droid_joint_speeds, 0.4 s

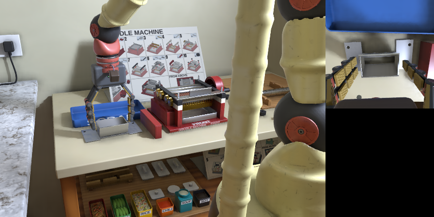R joints -34 8 31 92 0 49 29, 483 307 43, -1 0 -100, 8 -100 0, 106. Torso joints 119. Camera -359 430 432, 87 -30 -38, -32 -95 0

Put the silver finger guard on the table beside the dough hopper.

[0.08, -0.17, -0.08, 0.07, 0.00, 0.19, 0.10, 0.50, 0.000]
